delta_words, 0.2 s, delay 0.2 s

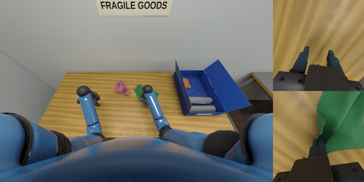R 82 788 367, 1 100 0, 56 0 83, 2. L -329 718 335, 5 99 12, 25 10 -96, 48. Base. Head 0 58. Camera 830, 0 85 53, 100 0 0

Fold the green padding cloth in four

R right 8 up 1 near 10 ccw 2 close 2 L right 36 away 16 tipnear 1 ccw 6 tipright 2 B500500500
